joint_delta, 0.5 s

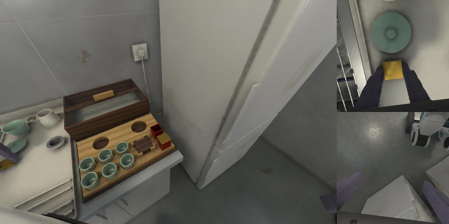R joints 6 109 18 136 121 -92 48, 270 -320 1000, 0 0 -100, 0 100 0, 128. L joints 80 114 -92 96 -87 78 27, 219 643 824, 0 0 -100, 71 -70 0, 39. Torso joints 303. Base. Camera 150 19 1276, 70 17 -69, 23 -97 0

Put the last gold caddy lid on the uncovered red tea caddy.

R501501502498503498499500 L512509544512500555506461 T498 B500500500
